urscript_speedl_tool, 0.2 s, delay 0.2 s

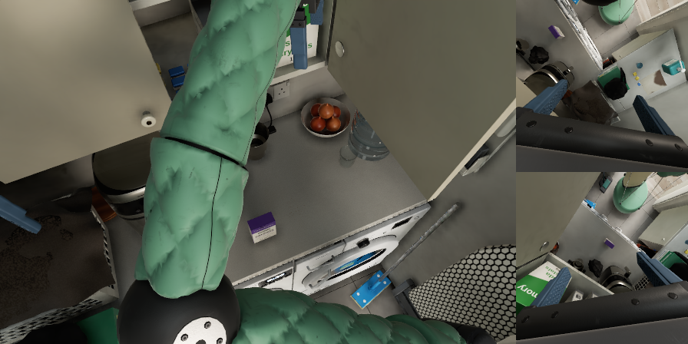R 57 353 460, 8 99 -8, -29 -5 -95, 110. L -284 297 71, 0 100 0, -39 0 -92, 110. Camera 2088, -6 86 51, 100 7 0

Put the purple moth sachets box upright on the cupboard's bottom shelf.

speedl(in_tool([-0.016, -0.010, 0.229, 0.00, 0.37, -0.17]), a=5) # right
rq_move(0) # right
speedl(in_tool([0.006, 0.001, -0.002, 0.00, 0.00, 0.00]), a=5) # left
rq_move(0) # left
